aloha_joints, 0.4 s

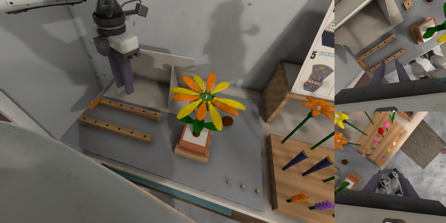R joints 133 68 -104 120 -63 104 104, 335 -300 1103, 0 0 -100, -77 -64 0, 63. L joints 117 66 -109 110 -77 94 29, 403 330 1005, -4 1 -100, -24 -97 0, 36. Torso joints 367. Base. Head 28 50. Camera 137 37 1331, 56 30 -77, 47 -88 0
[2.043, 1.153, -1.908, 1.927, -1.338, 1.634, 0.499, 0.28, 2.326, 1.193, -1.822, 2.103, -1.099, 1.820, 1.811, 0.49, 0.367, 0.000, 0.000, 0.000, 0.495, 0.878]

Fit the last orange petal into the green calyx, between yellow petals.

[1.937, 1.383, -1.961, 1.855, -1.515, 1.529, 0.575, 0.28, 2.326, 1.192, -1.823, 2.103, -1.099, 1.821, 1.812, 0.49, 0.367, 0.000, 0.000, 0.000, 0.494, 0.878]
